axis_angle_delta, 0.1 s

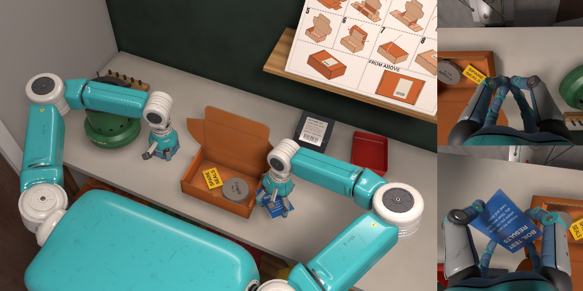R 405 -177 965, -2 -1 -100, 65 76 -2, 99, tips 0 -59 122, 39 0 123, 0 53 123, -44 0 123. L 392 173 1010, 1 0 -100, -68 73 0, 5, tips 0 9 122, 6 0 122, 0 -9 122, -6 0 122. Base. Camera -163 -227 1945, 56 23 -80, 39 -92 1

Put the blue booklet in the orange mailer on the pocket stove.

right position: 0.5 4.8 0.0; rotation: 0.00 0.01 -1.00 4.8; gripper: 8.4; thumb: 0.1 2.0 0.0; index: -2.4 0.5 -0.7; middle: 0.9 -2.9 -0.4; ring: 0.7 0.6 0.0
left position: 0.0 0.0 0.0; gripper: 0.0; thumb: 0.0 -0.2 -0.1; index: -0.3 0.0 -0.1; middle: 0.0 0.3 -0.2; ring: 0.3 0.0 -0.1
